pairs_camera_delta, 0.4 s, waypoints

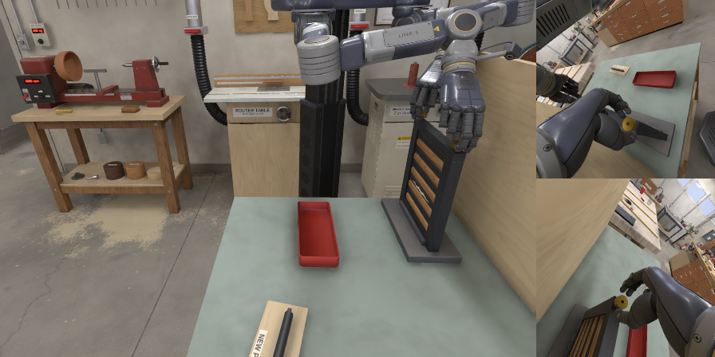R 408 -78 681, 4 89 46, -21 46 -86, 32, tips 16 23 124, 24 70 126, 6 71 125, -10 40 66, -21 39 60. L 422 -181 877, 3 88 47, 72 -34 60, 33, tips 15 -23 124, 24 -71 126, 6 -71 125, -10 -40 66, -22 -39 59. Base. Camera 578, -3 -88 -47

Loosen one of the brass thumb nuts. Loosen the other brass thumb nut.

R: position x=+2 y=-1 z=+0 rotation rx=+0.4 ry=-0.2 rz=+0.3 grip=-10 thumb thumb_x=-1 thumb_y=+4 thumb_z=+0 index index_x=+0 index_y=-7 index_z=+0 middle middle_x=+0 middle_y=-6 middle_z=+0 ring ring_x=+0 ring_y=+0 ring_z=+0 little little_x=+1 little_y=+0 little_z=-1 | L: position x=+0 y=+1 z=+0 rotation rx=-0.1 ry=-0.7 rz=-0.4 grip=-12 thumb thumb_x=+0 thumb_y=-5 thumb_z=+0 index index_x=+0 index_y=+8 index_z=+0 middle middle_x=+0 middle_y=+6 middle_z=+0 ring ring_x=+0 ring_y=+0 ring_z=+0 little little_x=+0 little_y=+0 little_z=-1 | base forward=+0 left=+0 turn_left=+0.0
